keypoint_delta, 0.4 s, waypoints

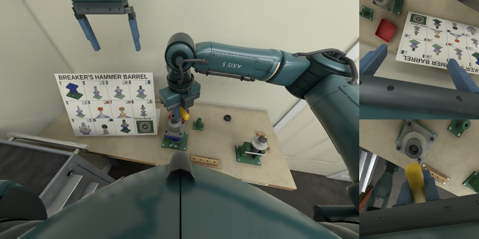R 3 318 283, 0 100 1, 84 -1 55, 17. L -182 134 393, 0 100 0, -100 0 0, 110. Base. Head 0 50. Camera 541, 0 77 64, 100 0 0

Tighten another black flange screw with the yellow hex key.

R503502501512500526489500472 L500500500 E500499
